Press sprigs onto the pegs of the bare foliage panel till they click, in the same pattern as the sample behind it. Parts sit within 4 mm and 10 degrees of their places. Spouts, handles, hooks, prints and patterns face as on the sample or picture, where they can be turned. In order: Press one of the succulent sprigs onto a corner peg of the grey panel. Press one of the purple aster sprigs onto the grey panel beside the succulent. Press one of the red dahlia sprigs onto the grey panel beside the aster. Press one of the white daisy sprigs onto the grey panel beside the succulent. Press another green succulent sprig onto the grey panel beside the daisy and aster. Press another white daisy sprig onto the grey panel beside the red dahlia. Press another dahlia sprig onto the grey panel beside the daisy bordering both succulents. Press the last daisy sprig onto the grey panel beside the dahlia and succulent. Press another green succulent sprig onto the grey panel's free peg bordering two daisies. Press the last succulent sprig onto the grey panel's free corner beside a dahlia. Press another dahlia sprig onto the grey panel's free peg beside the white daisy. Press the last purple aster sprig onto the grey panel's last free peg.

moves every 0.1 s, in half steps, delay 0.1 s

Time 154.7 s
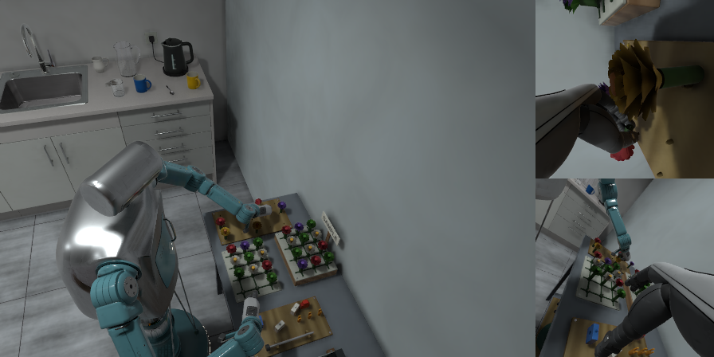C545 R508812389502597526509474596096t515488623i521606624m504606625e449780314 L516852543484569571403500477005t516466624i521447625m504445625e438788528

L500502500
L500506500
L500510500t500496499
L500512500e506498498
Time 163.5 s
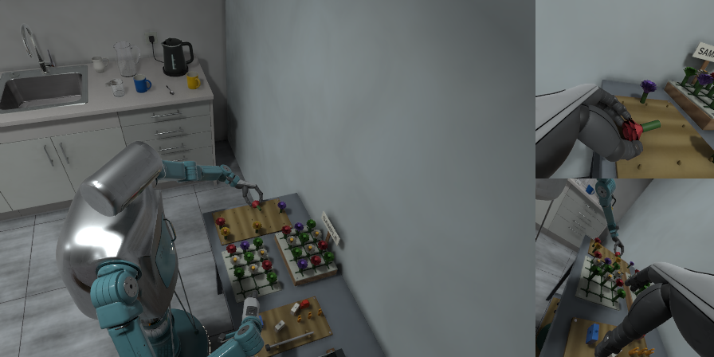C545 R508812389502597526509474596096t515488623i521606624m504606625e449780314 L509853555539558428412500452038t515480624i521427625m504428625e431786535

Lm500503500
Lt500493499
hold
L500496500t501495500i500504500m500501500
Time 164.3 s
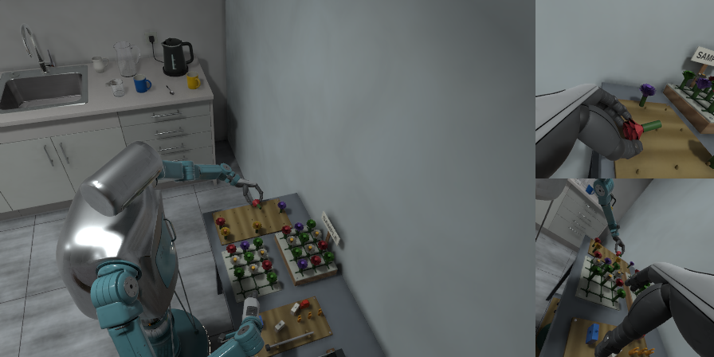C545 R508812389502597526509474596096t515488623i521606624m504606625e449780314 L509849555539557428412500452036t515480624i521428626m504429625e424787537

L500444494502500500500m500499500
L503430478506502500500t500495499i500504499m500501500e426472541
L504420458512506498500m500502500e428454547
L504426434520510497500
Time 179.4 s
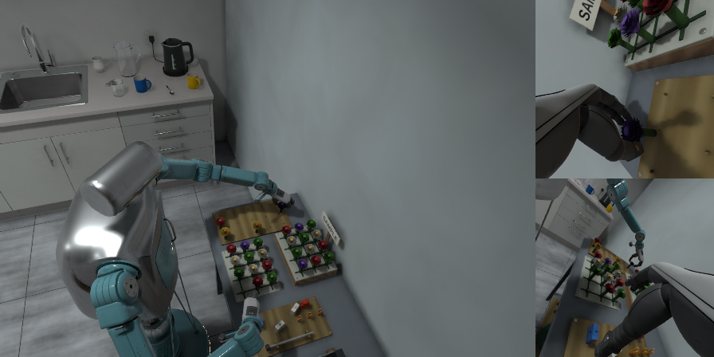C545 R508812389502597526509474596096t515488623i521606624m504606625e449780314 L542844546507594534402500521040t515483625i521427626m504428625e447778531

Lm500505500
Lt500494499i500505499m500500499
Lt500493499
L502498502
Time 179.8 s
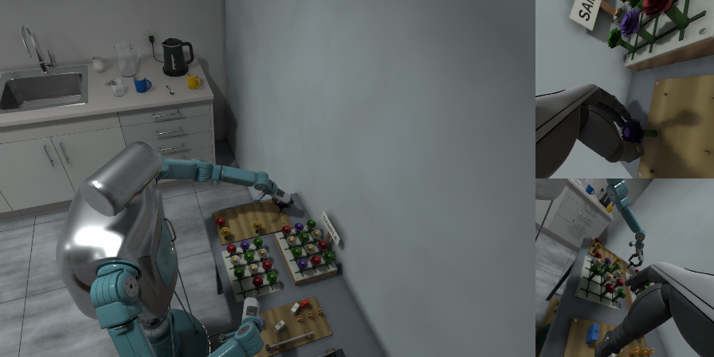C545 R508812389502597526509474596096t515488623i521606624m504606625e449780314 L542844546507594534402500521039t515483624i521428626m504430625e447778531

L502492502
L500482500t501496500
L498464496
L496450490t501497500
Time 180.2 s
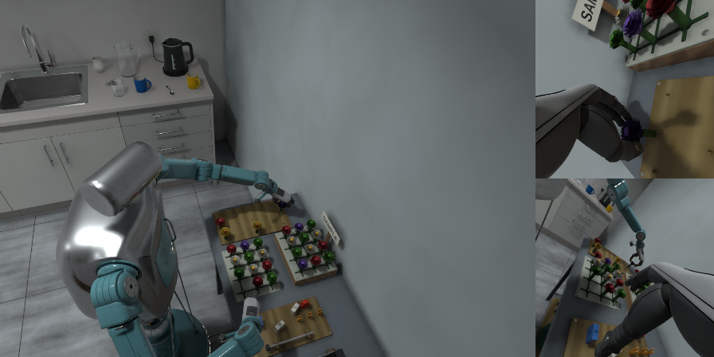C545 R508812389502597526509474596096t515488623i521606624m504606625e449780314 L542841546507594534402500521038t515482624i521429625m504429625e446777533

L489434470i500503500
L480428447500504500500t500498500e473484535
L471440423498506500500m500500501
L465460409498508502500
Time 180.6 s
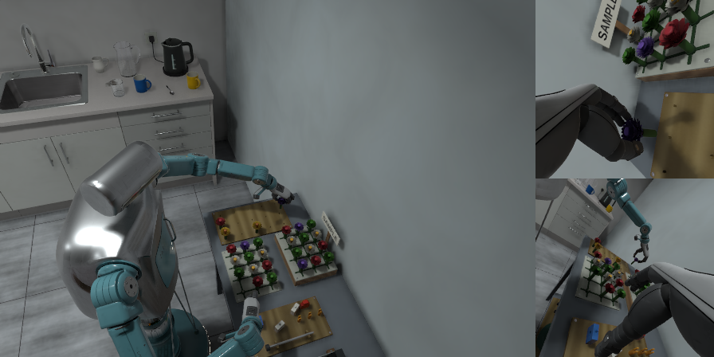C545 R508812389502597526509474596096t515488623i521606624m504606625e449780314 L539827538508594534403500523038t515482624i521429626m504429624e441774539

L464478401500510502500i500502499
L464490399500510500500
L462498397500510500500
L462500397500512500500
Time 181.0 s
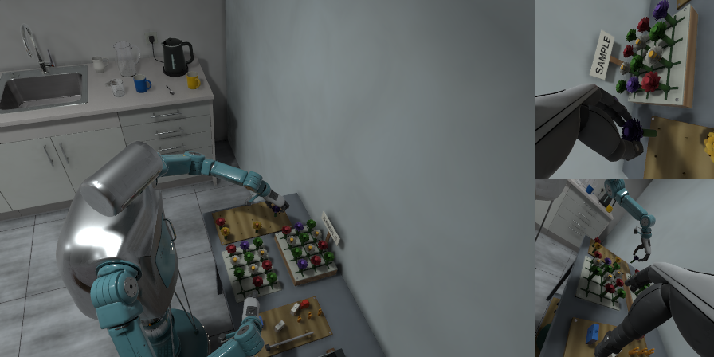C545 R508812389502597526509474596096t515488623i521606624m504606625e449780314 L531823516511594533404500529038t515482624i521429625m504429625e438778538

L462500397500514502500
L462500399498512502500
L462500399498512500500
L462502399500514500500
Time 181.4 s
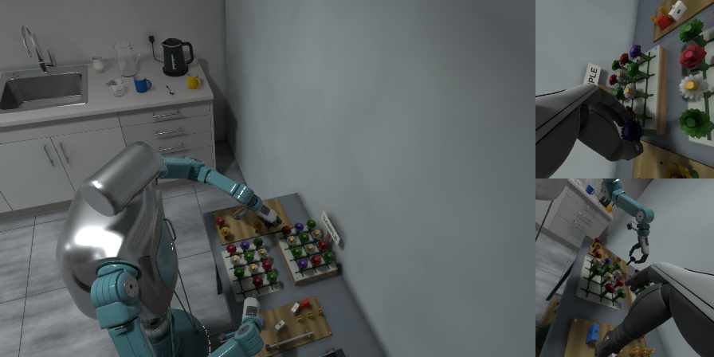C545 R508812389502597526509474596096t515488623i521606624m504606625e449780314 L523823494513594532408500538038t515482624i521429625m504429625e438783533

L462502399500514502500e517522465
L464500397500512502500e520520459
L464498397500512500500e520524453
L462500397500512500500e518526447
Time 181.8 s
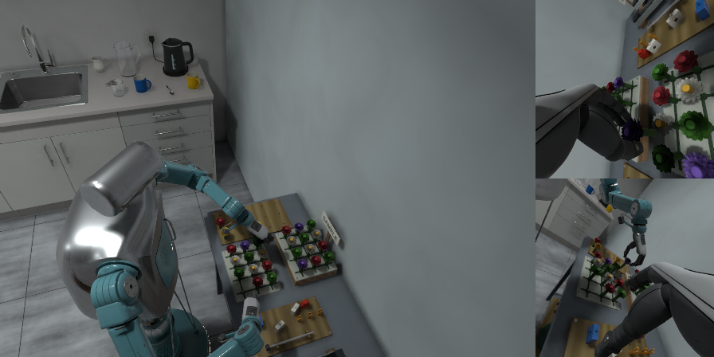C545 R508812389502597526509474596096t515488623i521606624m504606625e449780314 L515823472516594530412500547037t515482624i521429625m504429625e442788524

L462504399500510500500
L464508399500510500500
L464518401500510500500
L465528407500510500500
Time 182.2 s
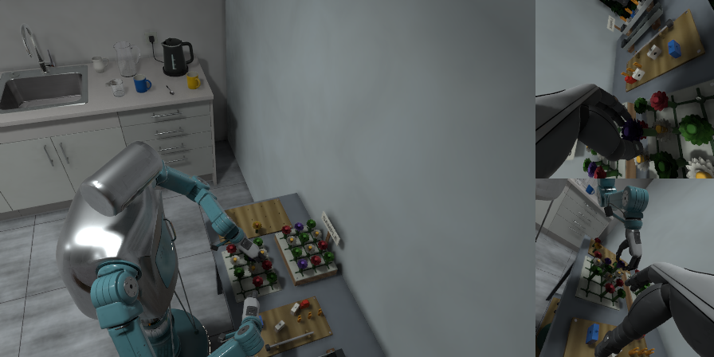C545 R508812389502597526509474596096t515488623i521606624m504606625e449780314 L507824450519594529416500554037t515482624i521430625m504429625e445794510

L471544423
L478556443498504500500
L487552468
L495540486
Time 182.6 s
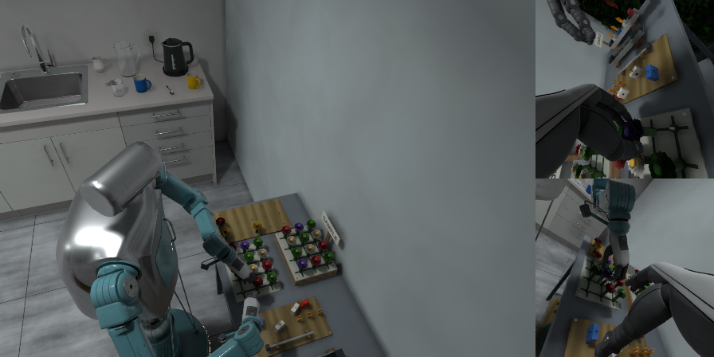C545 R508812389502597526509474596096t515488623i521606624m504606625e449780314 L501834435520594528418500557037t515482624i521429625m504429625e442799501

L498522496
hold
hold
hold
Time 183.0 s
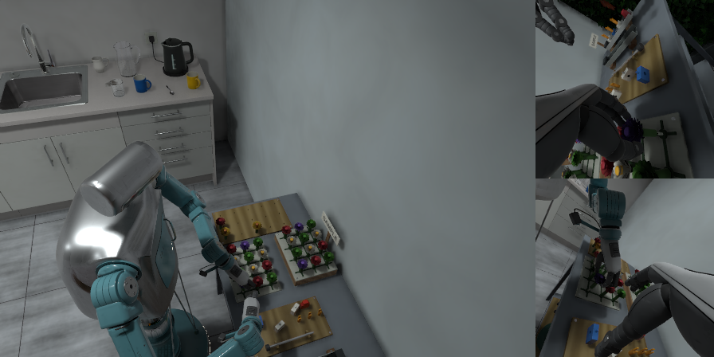C545 R508812389502597526509474596096t515488623i521606624m504606625e449780314 L500838433520594528418500557039t515483625i521428625m504429626e442799501

hold
L500502500
L498506500
L498510500
L500510500e504498502
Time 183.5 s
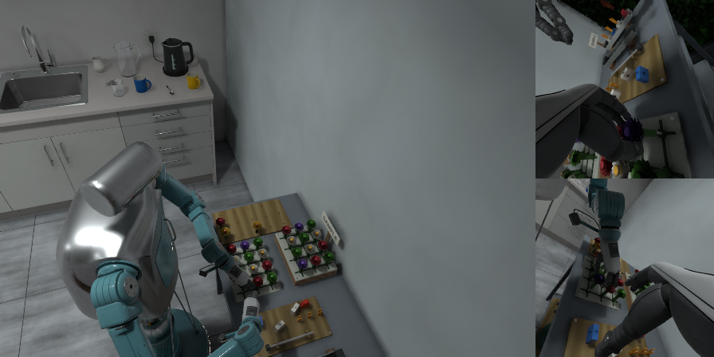C545 R508812389502597526509474596096t515488623i521606624m504606625e449780314 L500839433520594528418500557039t515483625i521428625m504429626e441800501

L500510500
L500512500
L500512500
L500512500
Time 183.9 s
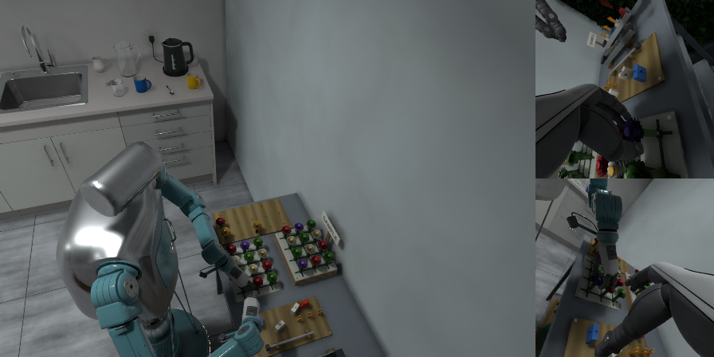C545 R508812389502597526509474596096t515488623i521606624m504606625e449780314 L500842434520594528418500557039t515483625i521428625m504429626e441800501

L500510500
hold
hold
L500502500
Lt501490499i500506499m500503499
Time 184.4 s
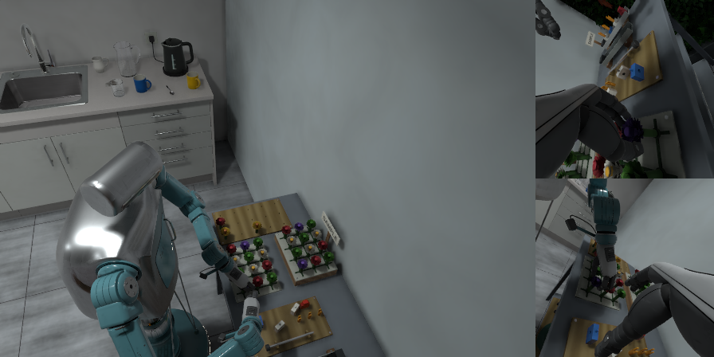C545 R508812389502597526509474596096t515488623i521606624m504606625e449780314 L500843433520594528418500557039t515483625i521428625m504429626e441800501

L500504500t502483497i499511498m500506498
L500504500t503475494i499516496m500508497
L500508500t503473493i499518495m500508497
L500512500t503470492i499520495m500509498
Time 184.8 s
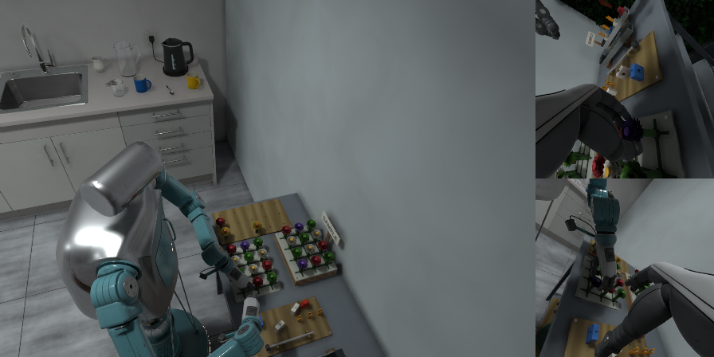C545 R508812389502597526509474596096t515488623i521606624m504606625e449780314 L500843433520594528418501557036t515481624i521429625m504430625e441800501

L500518500t504468490i499522494m501510497
L500520502t504467490
L500520502t505466490
L500518502t504466490i500522493
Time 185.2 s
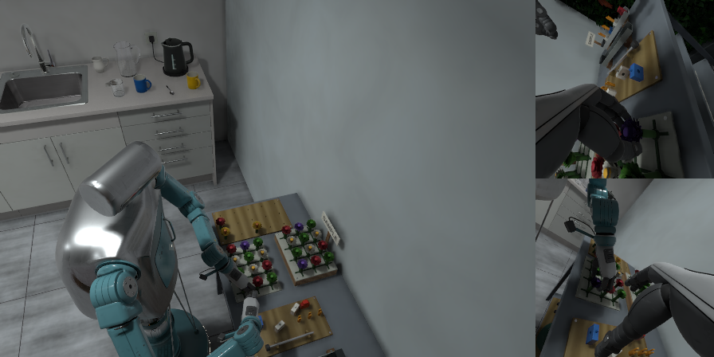C545 R508812389503597526509474596096t515488623i521606624m504606625e449780314 L500844433521594527418501557036t513482624i520430625m504431625e440800500

L500504504
L500492504
L500490502
hold
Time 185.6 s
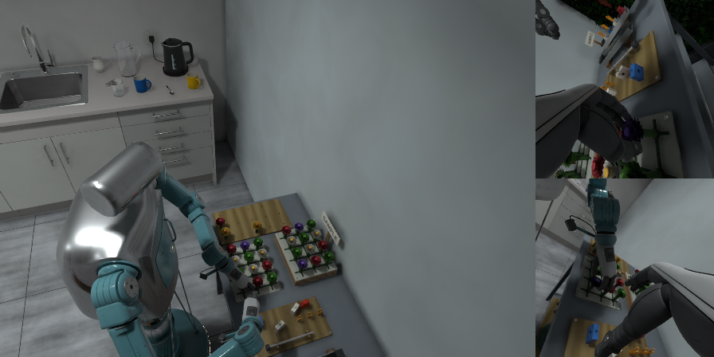C545 R508812389502597526509474596096t515488623i521606624m504606625e449780314 L500843433520594528418500557036t514481624i521430625m504431625e441800501

hold
hold
hold
hold
L500506500
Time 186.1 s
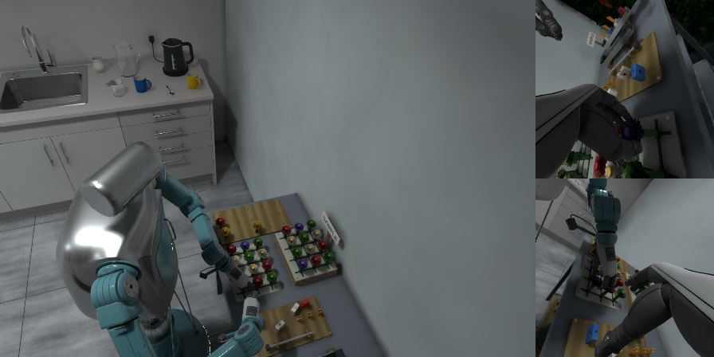C545 R508812389502597526509474596096t515488623i521606624m504606625e449780314 L500842433520594528418501557035t514481624i521430625m504431625e441800501

L500512500
L500516500
L500518500
L498522502
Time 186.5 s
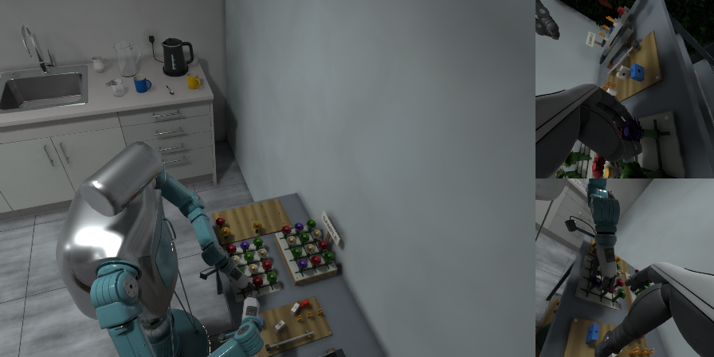C545 R508812389503597526509474596096t515488623i521606624m504606625e449780314 L501843433520594528418501557035t513481624i521430625m504431625e440800500

L498526502
L498530502
L498530504
L498530504
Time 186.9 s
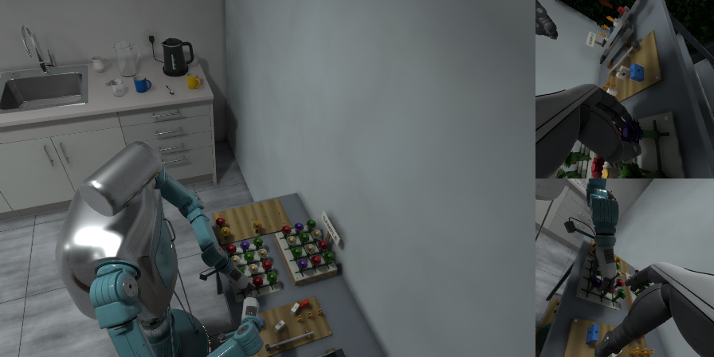C545 R507811389503597526509474596096t515488623i521606624m504606625e449780314 L501844433521594527418502557036t511482624i521431625m504432624e440800500

hold
hold
L498528506
L498518506
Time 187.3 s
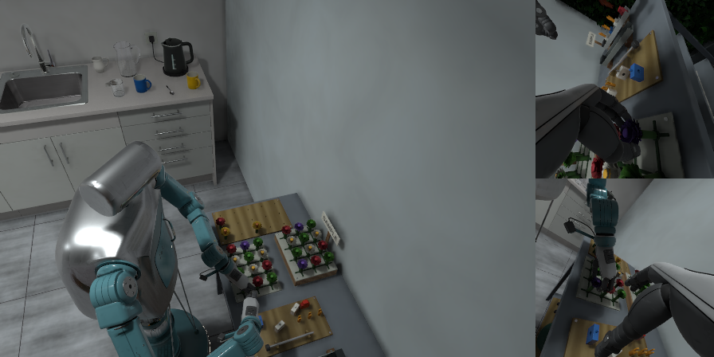C545 R507812389503597526509474596096t515488623i521606624m504606625e449780314 L501844433521594527418502557036t510483624i521432625m504432624e440800500

L498506506
L500498504
L500492504502500502500
L500492502
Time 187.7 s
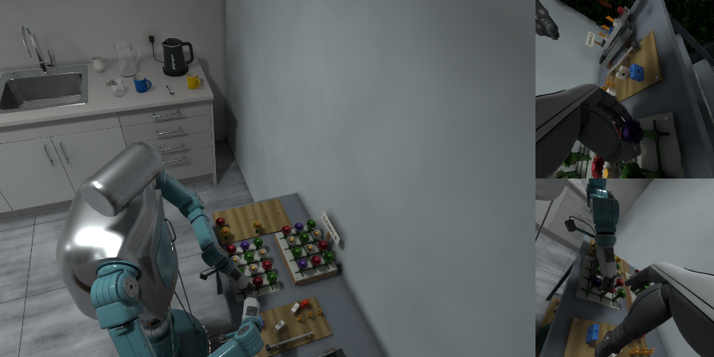C545 R508812389502597526509474596096t515488623i521606624m504606625e449780314 L500843433520594528418501558035t512482624i521431625m504432624e440800500

L500492502
hold
hold
Lt503467490i499523493m500509497
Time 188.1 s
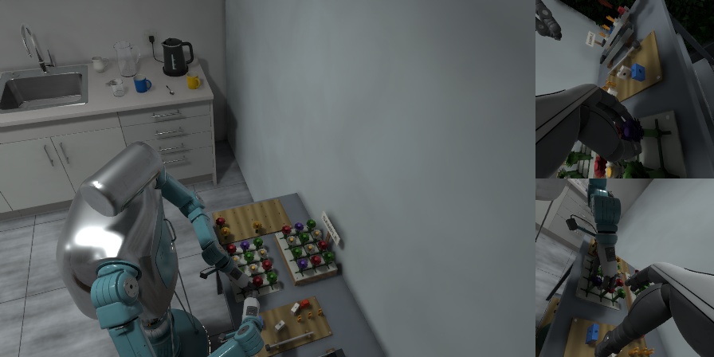C545 R508812389502597526509474596096t515488623i521606624m504606625e449780314 L500842433520594528418500557035t513481624i521430625m504432625e441800500

hold
L498502500
L500508500
L500514500
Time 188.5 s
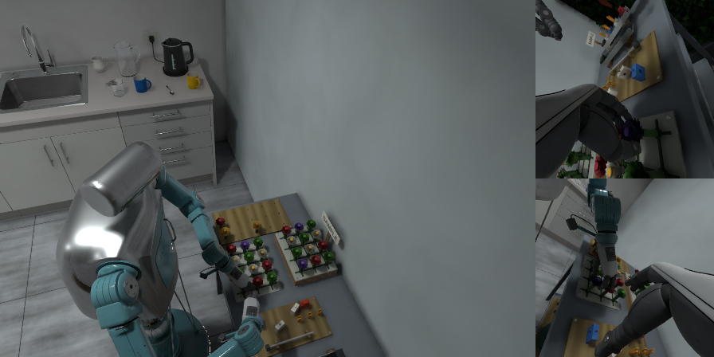C545 R508812389502597526509474596096t515488623i521606624m504606625e449780314 L501842433520594528418500557035t512481624i522430626m504432625e441800500

L500518500
L498522502
L498528502
L500536502t507466490i499521493e498500502
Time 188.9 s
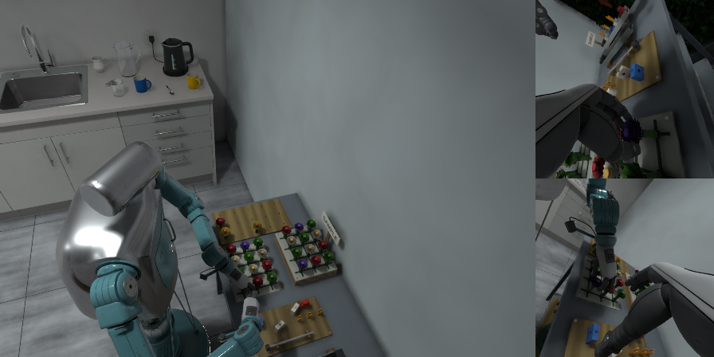C545 R508811389503597526509474596096t515488623i521606624m504606625e449780314 L501844433521594528418502557035t510482624i521431625m503432624e440800500

L500540504
L498540506
L498540506
hold
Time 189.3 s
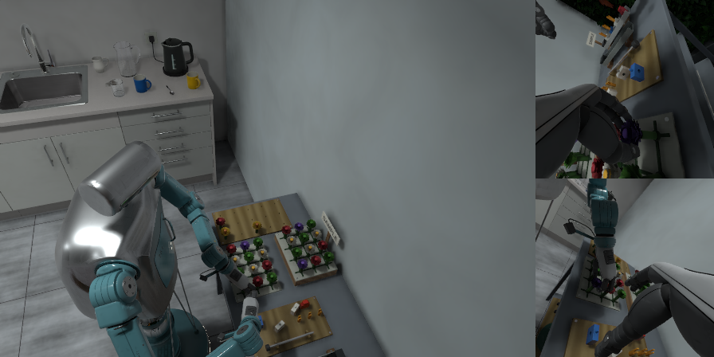C545 R507812389503597526509474596096t515488623i521606624m504606625e449780314 L501844433522594528418502557035t508484624i521433625m503433623e441800500

hold
L498536506
L498522506
L502490500t510465490i498517495m501513497
